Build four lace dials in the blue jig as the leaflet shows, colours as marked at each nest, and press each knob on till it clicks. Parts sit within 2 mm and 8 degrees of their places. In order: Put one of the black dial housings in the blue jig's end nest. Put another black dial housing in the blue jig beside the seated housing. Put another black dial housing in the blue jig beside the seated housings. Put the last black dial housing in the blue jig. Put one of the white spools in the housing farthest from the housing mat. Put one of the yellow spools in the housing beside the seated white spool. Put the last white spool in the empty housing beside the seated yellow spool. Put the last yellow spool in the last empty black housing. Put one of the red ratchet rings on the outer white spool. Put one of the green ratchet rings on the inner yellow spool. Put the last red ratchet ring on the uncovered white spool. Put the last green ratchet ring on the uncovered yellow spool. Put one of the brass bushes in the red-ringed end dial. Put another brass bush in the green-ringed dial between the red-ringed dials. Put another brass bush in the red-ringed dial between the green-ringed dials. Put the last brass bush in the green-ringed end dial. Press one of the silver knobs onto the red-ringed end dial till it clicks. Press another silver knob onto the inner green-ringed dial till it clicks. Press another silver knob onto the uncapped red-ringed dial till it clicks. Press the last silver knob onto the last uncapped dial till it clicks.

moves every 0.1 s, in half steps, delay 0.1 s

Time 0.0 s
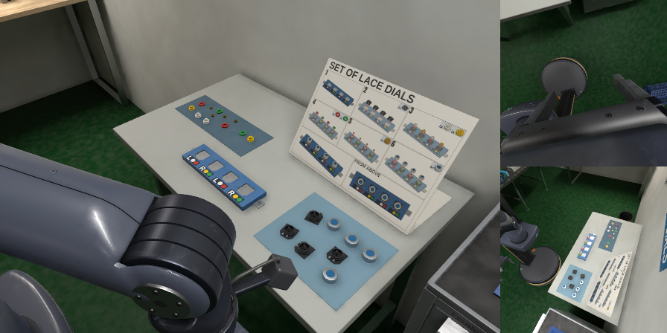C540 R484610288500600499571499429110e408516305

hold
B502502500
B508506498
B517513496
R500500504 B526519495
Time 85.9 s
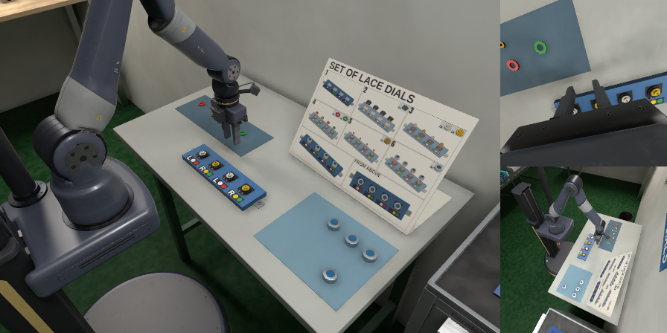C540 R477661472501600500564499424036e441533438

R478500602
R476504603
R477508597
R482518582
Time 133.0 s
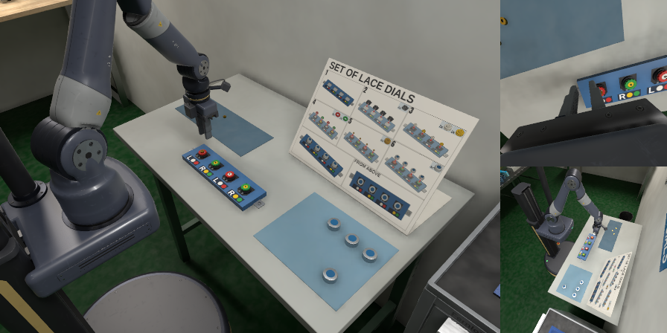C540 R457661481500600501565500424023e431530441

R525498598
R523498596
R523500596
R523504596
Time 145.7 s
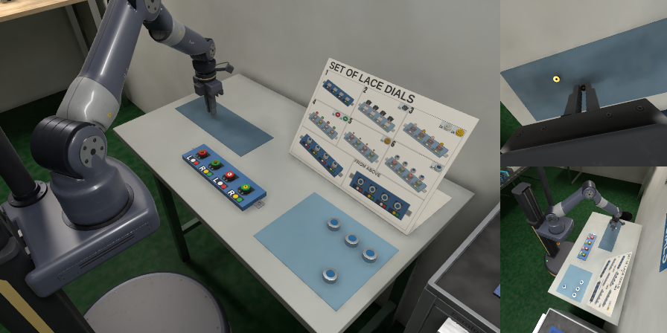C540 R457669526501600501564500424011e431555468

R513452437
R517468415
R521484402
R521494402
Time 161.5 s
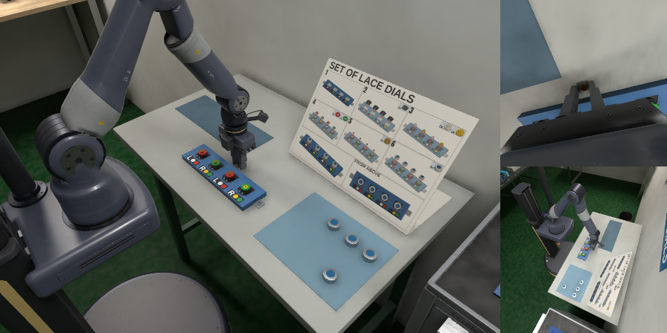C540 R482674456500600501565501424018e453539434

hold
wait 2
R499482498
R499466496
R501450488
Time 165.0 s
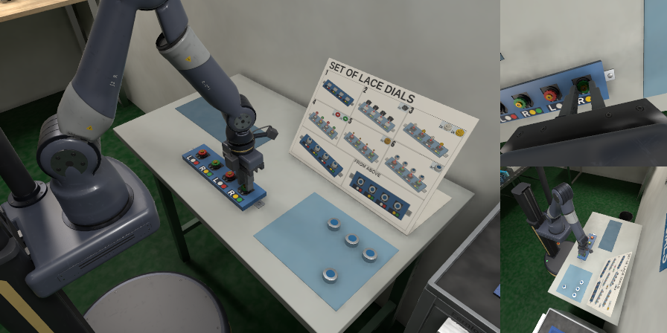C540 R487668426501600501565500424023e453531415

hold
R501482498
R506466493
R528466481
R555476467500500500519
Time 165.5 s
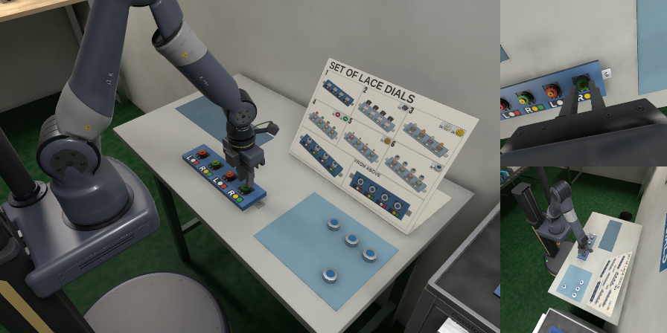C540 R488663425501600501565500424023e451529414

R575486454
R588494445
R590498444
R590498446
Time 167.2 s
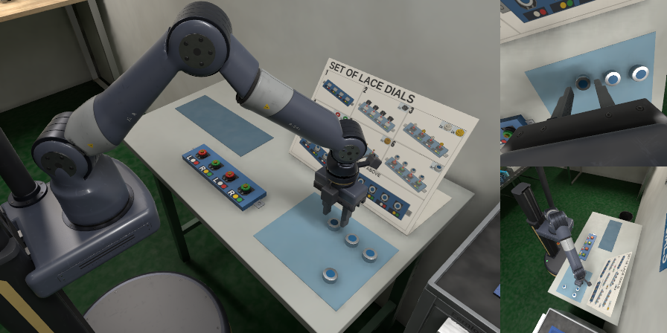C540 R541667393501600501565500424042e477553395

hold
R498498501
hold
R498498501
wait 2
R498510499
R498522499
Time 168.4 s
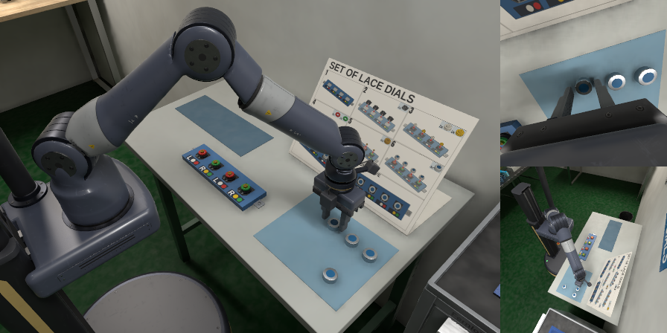C540 R541672393501600501565500424042e479555395

R498504499
hold
hold
R498498499500500500487
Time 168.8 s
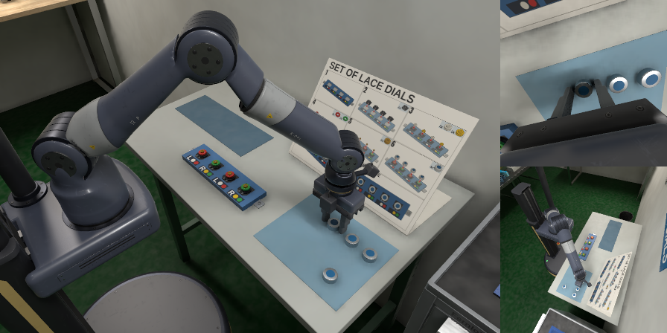C540 R541674393501600501565500424042e479556395

hold
hold
hold
hold
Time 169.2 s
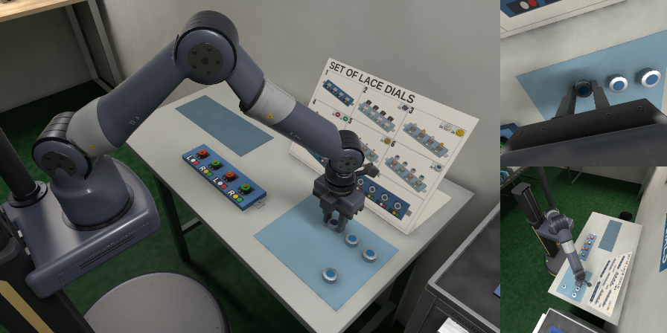C540 R541674393501600501565500424032e479556395

hold
R498480501
R495462503
R485448510
R471446523
R449456542
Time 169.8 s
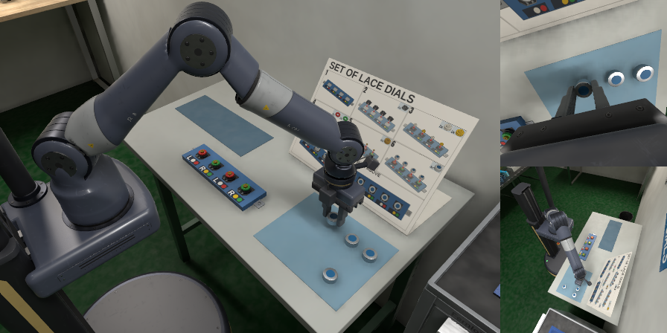C540 R539665395501600501564500424032e474549397

R431474556
R422486564
R420494565
R420500565
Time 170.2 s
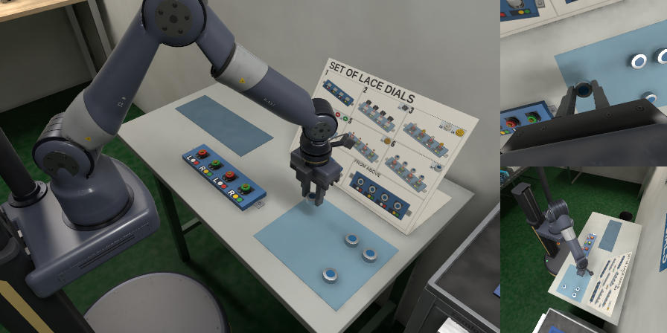C540 R524660408501600500565500424032e465539404

R422500564
R420500565
R420498565
R422498564
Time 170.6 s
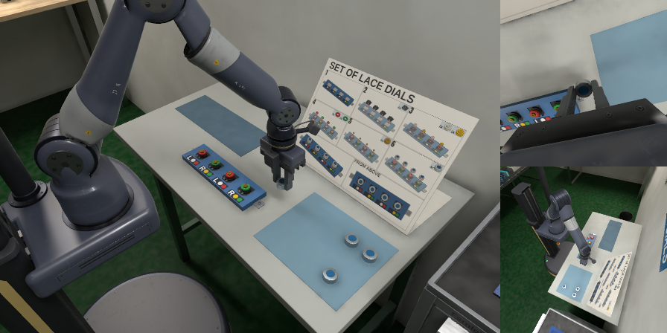C540 R507660422501600500565500424032e456533411

R420500565
R420500565
R420500565
R420500565
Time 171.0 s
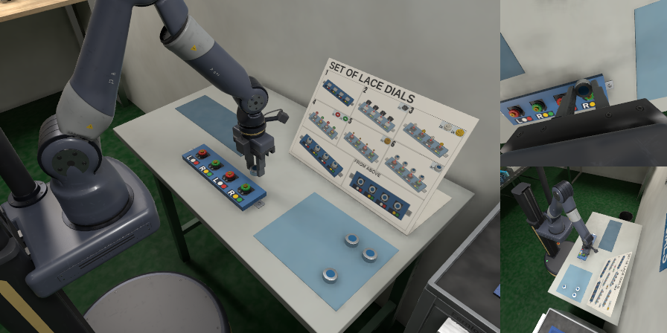C540 R492660435501600501565500424032e450530417

R422498564
R422498566
R422500566
R422500564
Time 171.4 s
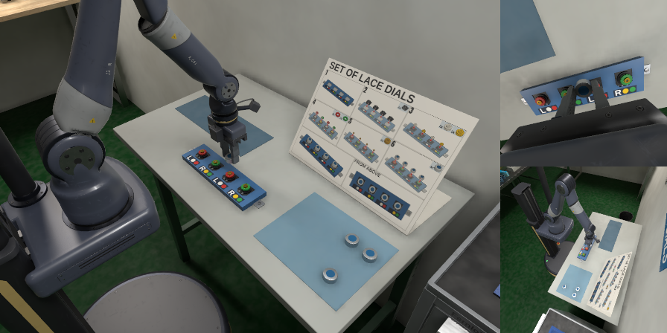C540 R475660449501600501565500424032e441527426

R422500564
R431502554
R447506543
R465508530
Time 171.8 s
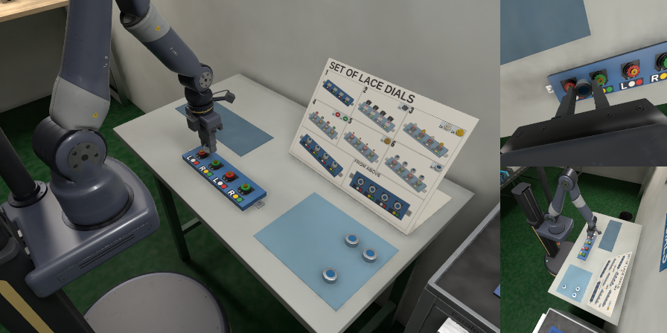C540 R459661463501600501565500424032e433526433

R481506517
R492504506
hold
hold
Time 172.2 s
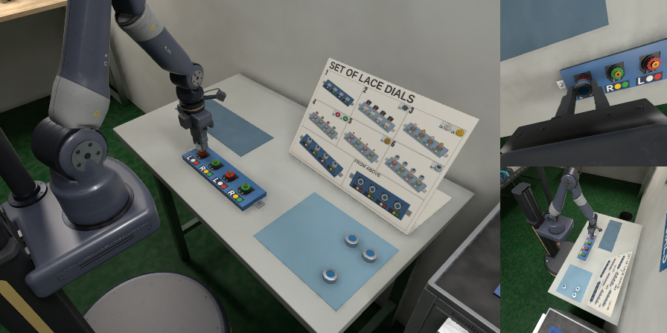C540 R454662467501600501565500424032e431527437

hold
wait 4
R502508499500500500490
R503518497500500500490
R501520498500500500490
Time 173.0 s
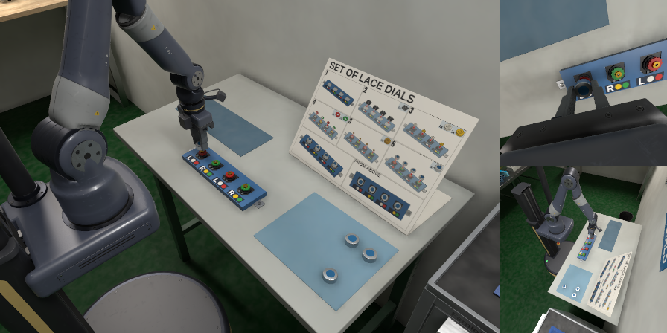C540 R454663467501600501565500424032e431528437

R501516498
R501512498
R501508498
hold
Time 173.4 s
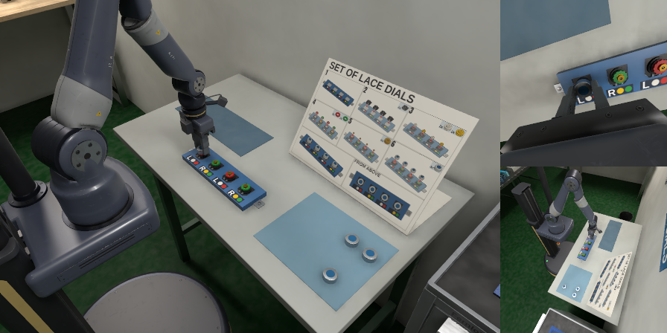C540 R454667467501600501565500424031e433530440

R500504500
hold
hold
hold
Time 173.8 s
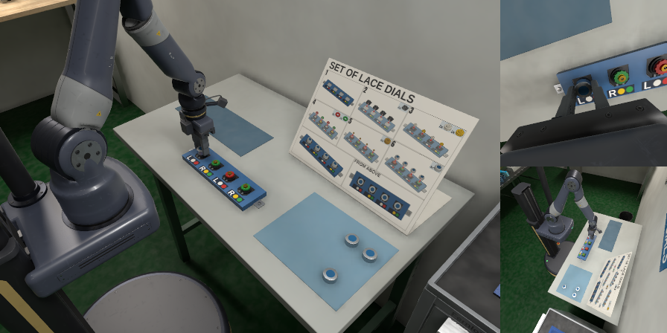C540 R454667467500600501565501424031e434531440

R501498498
R501492498
hold
R499498498
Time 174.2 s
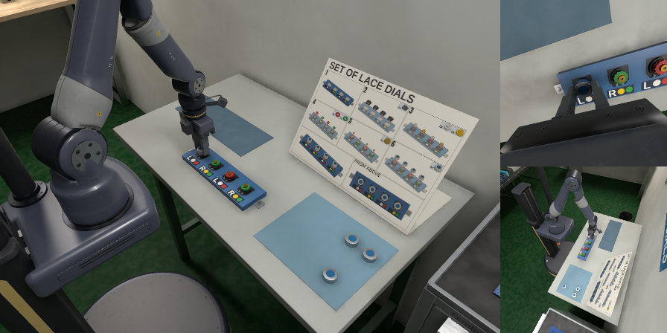C540 R454667467501600501565500424031e433530440

R498500499
R498502499
R501504498
R501504498
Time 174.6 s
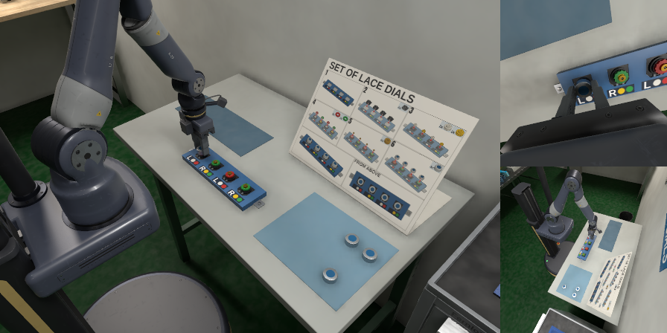C540 R454667467501600501565500424031e433530440

hold
hold
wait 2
R499502498
hold
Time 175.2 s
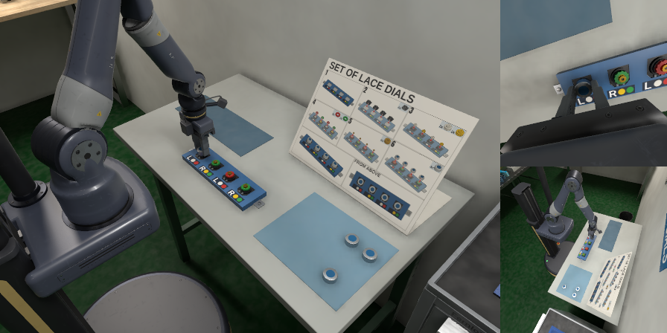C540 R454668467501600501565500424031e434531441

R501502498
R501502498
R501504498
hold
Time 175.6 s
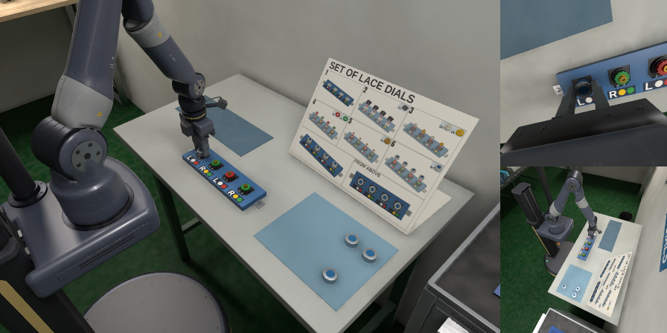C540 R454669467501600501565500424031e434531441

hold
R501504498
R501506498
R501508498
R501512498
hold
R501514498
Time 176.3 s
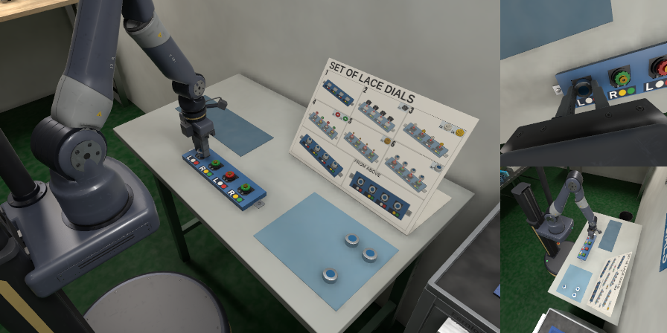C540 R454669467501600501565501424031e434531441

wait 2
R502506499
R502502499500500500511
R501500498
hold
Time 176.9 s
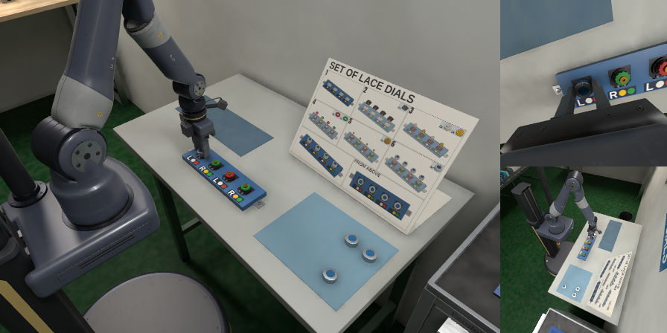C540 R454669467501600501565501424042e435532441

hold
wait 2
R501482498
R505464495
R522462479
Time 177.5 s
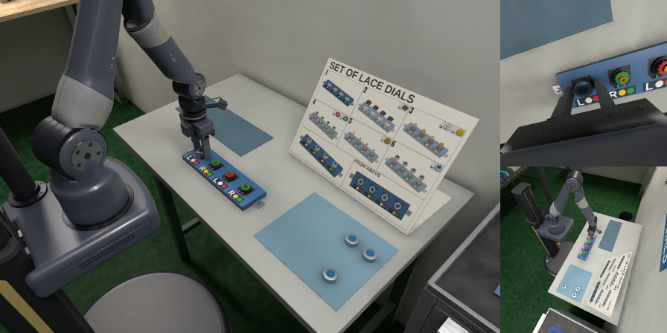C540 R454668467501600501565501424042e434531440

R542470460
R561480444
R572488433
R577496430
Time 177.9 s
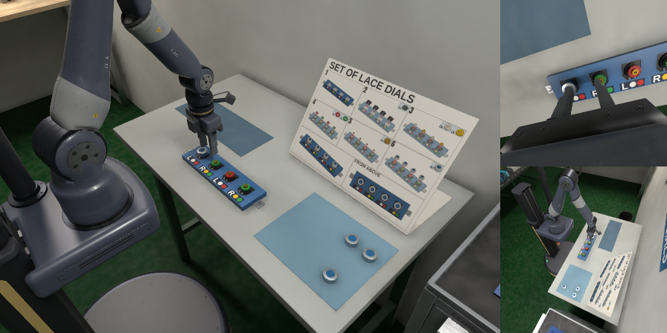C540 R464661458501600502565501424042e437527429

R577498430
R577500430
R578500428
R578500428
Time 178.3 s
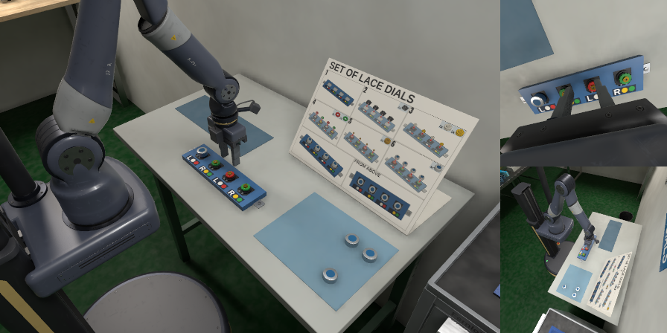C540 R479660444500600502565501424042e444527423

R577500430
R577500430
R579500431
R578500428
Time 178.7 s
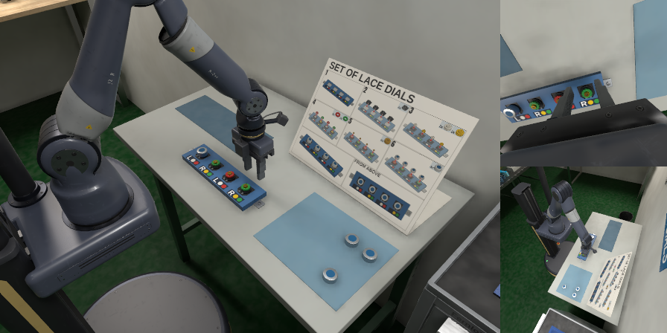C540 R496661429500600501565501424042e452530414

R578500428
R575498431
R577498432
R577498432
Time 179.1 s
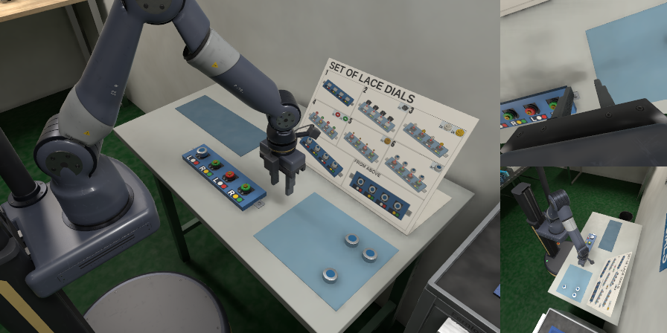C540 R515660412500600501565501424042e463537404

R577500430
R575500431
R575500431
R575502431
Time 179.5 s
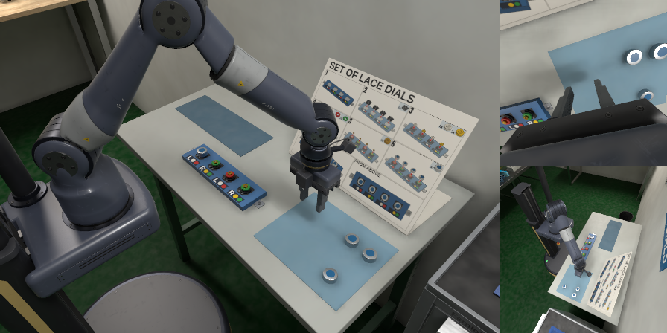C540 R530661398500600501565501424042e469543398

R572506433
R562516442
R547524457
R527524476
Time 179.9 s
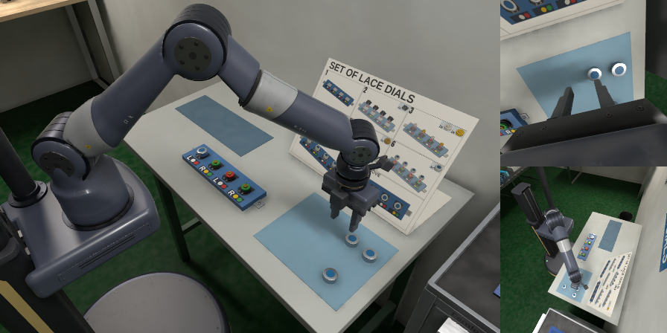C540 R545663384500600501565501424042e477554390

R511520489
hold
R498502499
R498500501
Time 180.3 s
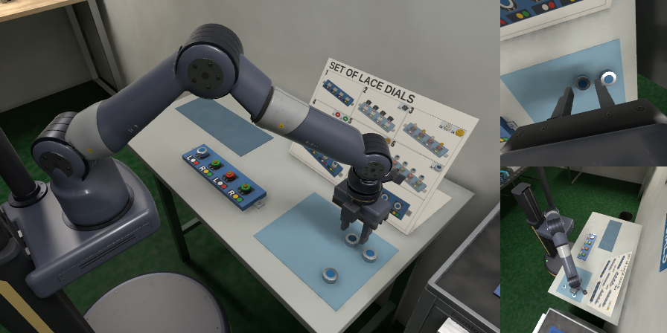C540 R550667380500600501564500424042e480559388

hold
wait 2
R498498501
R498496501
R498496501
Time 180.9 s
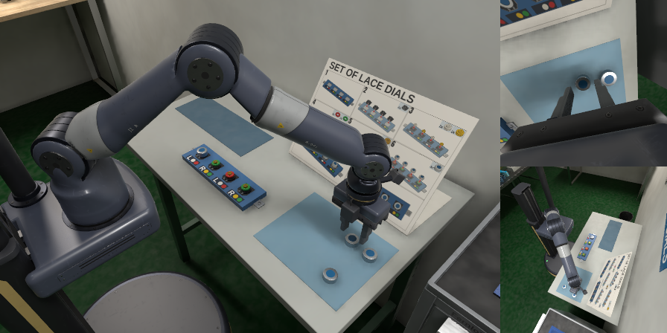C540 R549667380500600500564500424042e480559388

hold
hold
hold
R498510499
R498522499
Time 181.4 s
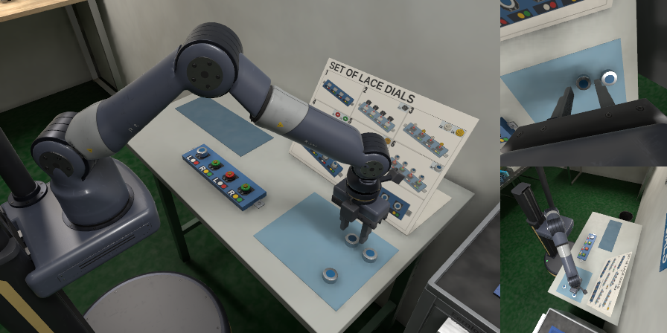C540 R549668381501600500564500424042e481559389

R498528501
R498524501
R498516499
R498510499
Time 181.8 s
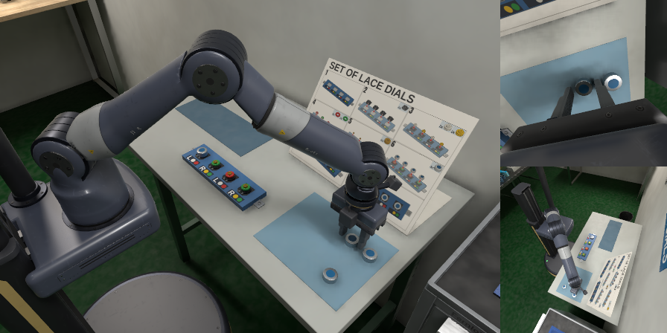C540 R549673381500600500564500424042e482562388

hold
hold
R498498499500500500487
hold
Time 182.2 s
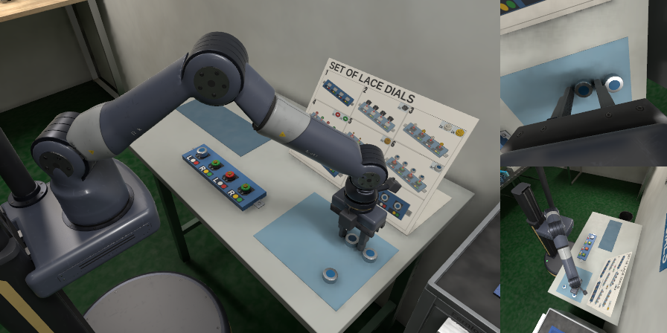C540 R549674381500600500564500424038e482563388

hold
hold
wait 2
R498480499
R495460503
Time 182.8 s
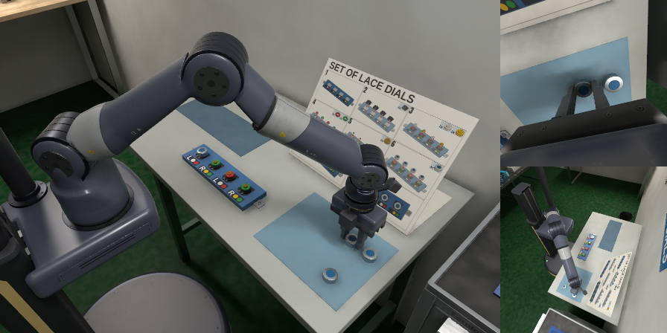C540 R549672381500600501564500424032e482562388

R484446514
R467444528
R444456547
R425474562
